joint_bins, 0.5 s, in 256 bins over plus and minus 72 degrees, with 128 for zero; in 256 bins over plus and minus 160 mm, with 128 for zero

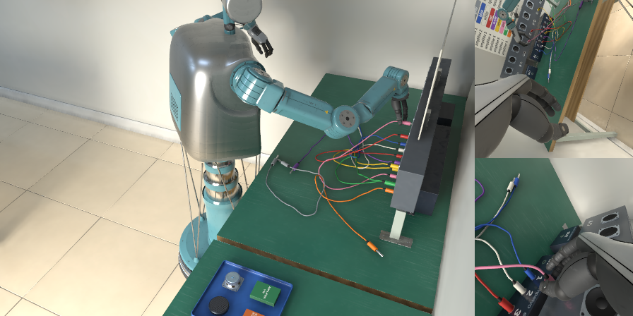R joints 66 24 -41 68 45 -75 -27, 658 -229 163, 9 -31 -95, 70 70 -16, 20, tips 15 28 124, 21 63 125, 4 63 125. L joints -28 60 46 118 96 -73 -68, 369 440 203, 31 14 -94, -40 92 0, 24, tips 15 -27 124, 21 -66 125, 4 -66 125. Torso joints 292. Base. Camera -343 -1375 1114, 23 75 -62, 95 -32 -4

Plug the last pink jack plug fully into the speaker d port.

109 138 124 164 100 143 145 49 128 129 128 128 128 128 128 128 128 128 128 128 128 128 128 128 65 128 128 128 128 128 128 128 128 128 128 128 128 128
